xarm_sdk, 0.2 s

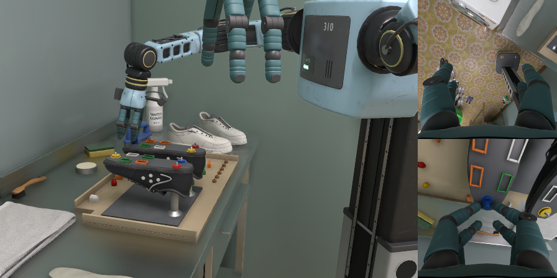R 520 -316 1081, 17 -4 -99, 24 97 0, 20, tips 19 -18 131, 19 18 131, -19 18 131, -19 -18 131. L 430 388 1362, 0 0 -100, 0 -100 0, 112, tips 19 66 131, 19 -66 131, -19 -66 131, -19 66 131. Base. Camera 574 853 1413, -23 -93 -28, -97 23 3
right.set_servo_cartesian([519.9, -315.6, 1080.8, 179.9, 9.8, 166.1])
right.set_gripper_position(152)
right.move_thumb(18.8, -18.3, 131.0)
right.move_index(18.6, 17.8, 131.3)
right.move_middle(-18.6, 17.7, 130.8)
right.move_ring(-18.6, -17.9, 131.1)
left.set_servo_cartesian([429.9, 388.1, 1361.6, 180.0, 0.1, 0.1])
left.set_gripper_position(850)
left.move_thumb(18.6, 66.1, 131.0)
left.move_index(18.6, -66.1, 131.0)
left.move_middle(-18.6, -66.1, 131.0)
left.move_ring(-18.6, 66.1, 131.0)
base.move(0.0, 0.0, 0.0)

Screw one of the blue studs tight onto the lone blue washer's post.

right.set_servo_cartesian([519.4, -305.3, 1080.2, 180.2, 10.1, 200.2])
right.set_gripper_position(149)
right.move_thumb(18.8, -18.4, 131.0)
right.move_index(18.6, 17.7, 131.3)
right.move_middle(-18.6, 18.0, 130.9)
right.move_ring(-18.6, -17.7, 130.7)
left.set_servo_cartesian([430.1, 388.3, 1361.3, 180.0, 0.1, 0.1])
base.move(-0.1, -0.1, 0.0)
